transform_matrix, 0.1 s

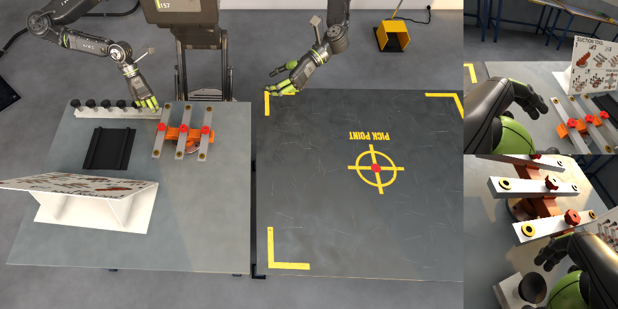R 341 -131 79, 0 -1 -100, 83 56 -1, 53, tips 15 13 124, 24 81 125, 6 81 125, -10 41 66, -22 39 60. L 406 336 293, -13 -81 -57, -99 16 0, 44, tips 15 -17 124, 24 -76 125, 7 -76 125, -10 -40 66, -21 -39 60. Base. Camera 1013 252 965, -45 -4 -89, -4 100 -3
right matrix: -0.556 0.831 -0.003 0.341 0.831 0.556 -0.010 -0.131 -0.007 -0.008 -1.000 0.079; gripper: 0.053; thumb: 0.015 0.013 0.124; index: 0.024 0.081 0.125; middle: 0.006 0.081 0.125; ring: -0.010 0.041 0.066; little: -0.022 0.039 0.060
left matrix: -0.094 -0.987 -0.133 0.406 -0.563 0.163 -0.810 0.336 0.821 -0.002 -0.571 0.293; gripper: 0.044; thumb: 0.015 -0.017 0.124; index: 0.024 -0.076 0.125; middle: 0.007 -0.076 0.125; ring: -0.010 -0.040 0.066; little: -0.021 -0.039 0.060
base: 0.000 0.000 0.000

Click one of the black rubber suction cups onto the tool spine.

right matrix: -0.555 0.832 -0.001 0.337 0.832 0.555 -0.009 -0.132 -0.007 -0.006 -1.000 0.066; ring: -0.010 0.040 0.065; little: -0.021 0.039 0.059
left matrix: -0.095 -0.987 -0.133 0.405 -0.563 0.163 -0.810 0.336 0.821 -0.002 -0.571 0.293; thumb: 0.015 -0.018 0.124; middle: 0.007 -0.077 0.125
